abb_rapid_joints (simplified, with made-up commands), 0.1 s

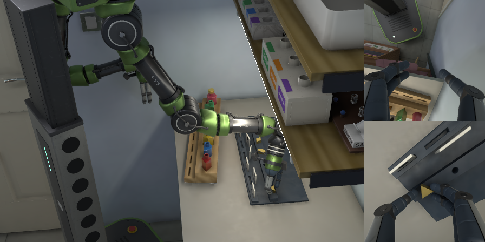R joints 28 20 61 -33 -103 -58, 461 -489 845, 0 0 -100, 87 49 0, 25, tips 0 -22 145, 12 20 146, -12 20 146. L joints -23 -21 122 -41 -99 -96, 335 190 939, 0 1 -100, 38 93 1, 60, tips 0 39 145, 12 -38 146, -12 -38 146. Torso joints 756. Base. Camera -474 -1446 2108, 42 69 -59, 84 -55 -5
T_ROB_R: MoveAbsJ [27.9,20.4,60.6,-33.5,-102.8,-58.3], v10, fine, tool0;
T_ROB_R: g_MoveTo 24.7;
T_ROB_R: Set_thumb [0.0,-21.6,144.8];
T_ROB_R: Set_index [11.5,20.2,146.3];
T_ROB_R: Set_middle [-11.5,20.3,146.3];
T_ROB_L: MoveAbsJ [-23.1,-20.7,121.7,-40.9,-99.2,-96.4], v10, fine, tool0;
T_ROB_L: g_MoveTo 59.6;
T_ROB_L: Set_thumb [0.0,38.8,145.3];
T_ROB_L: Set_index [11.5,-37.9,146.4];
T_ROB_L: Set_middle [-11.5,-37.9,146.4];
Set_torso [756.2];
Set_base [0.0,0.0,0.0];

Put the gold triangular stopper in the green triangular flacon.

T_ROB_R: MoveAbsJ [27.9,20.7,59.5,-33.4,-102.0,-57.8], v50, fine, tool0;
T_ROB_R: g_MoveTo 18.0;
T_ROB_R: Set_thumb [0.0,-16.3,143.7];
T_ROB_R: Set_index [11.5,16.0,145.2];
T_ROB_R: Set_middle [-11.5,16.0,145.1];
T_ROB_L: g_MoveTo 60.0;
T_ROB_L: Set_thumb [0.0,39.6,145.1];
T_ROB_L: Set_index [11.5,-38.2,146.5];
T_ROB_L: Set_middle [-11.5,-38.2,146.5];
Set_base [-0.1,0.0,0.0];
